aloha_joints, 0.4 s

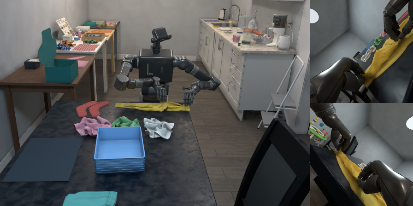R joints 91 10 -108 131 -7 -108 91, 438 55 787, 65 5 -76, 71 33 62, 0, tips 16 46 122, 20 58 125, 4 54 124, -12 52 122, -28 54 110. L joints 10 58 -8 133 29 -30 18, 505 226 788, 62 -17 -76, -63 47 -62, 0, tips 16 -45 121, 21 -60 125, 5 -57 124, -12 -54 122, -27 -56 109. Torso joints 133. Base. Camera 2601 -64 1632, -93 2 -37, 2 100 2
[0.172, 1.017, -0.138, 2.321, 0.503, -0.525, 0.321, 0.00, 0.016, -0.045, 0.121, 0.021, -0.060, 0.125, 0.005, -0.057, 0.124, -0.012, -0.054, 0.122, -0.027, -0.056, 0.109, 1.583, 0.180, -1.888, 2.290, -0.127, -1.885, 1.588, 0.00, 0.016, 0.046, 0.122, 0.020, 0.058, 0.125, 0.004, 0.054, 0.124, -0.012, 0.052, 0.122, -0.028, 0.054, 0.110, 0.133, 0.000, 0.000, 0.000]

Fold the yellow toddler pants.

[0.123, 0.991, -0.117, 2.321, 0.463, -0.491, 0.314, 0.00, 0.017, -0.055, 0.117, 0.021, -0.050, 0.122, 0.005, -0.054, 0.123, -0.012, -0.054, 0.122, -0.027, -0.056, 0.109, 1.549, 0.167, -1.918, 2.284, -0.201, -1.912, 1.582, 0.00, 0.017, 0.057, 0.117, 0.020, 0.047, 0.121, 0.005, 0.052, 0.123, -0.013, 0.052, 0.122, -0.028, 0.054, 0.110, 0.133, 0.000, 0.000, 0.000]
